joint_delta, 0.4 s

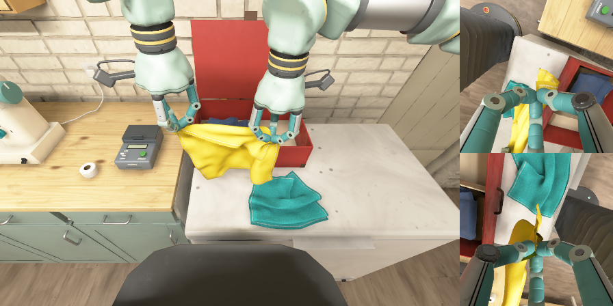R joints 114 28 -93 111 -103 110 61, 418 -86 305, 0 -1 -100, -97 24 0, 2, tips 0 -10 143, 7 3 142, -8 4 143. L joints 130 28 -109 108 -86 98 92, 420 113 339, 0 0 -100, 65 76 0, 0, tips 0 9 143, 5 -4 143, -6 -4 142. Torso joints 419. Base. Head 0 48. Camera 105 5 602, 67 0 -75, 0 -100 0

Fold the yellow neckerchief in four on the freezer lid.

R500499500499500500501512t500519488i479488483m524487481 L500502499500499501498517t500482488i477514480m523514481 B499414501
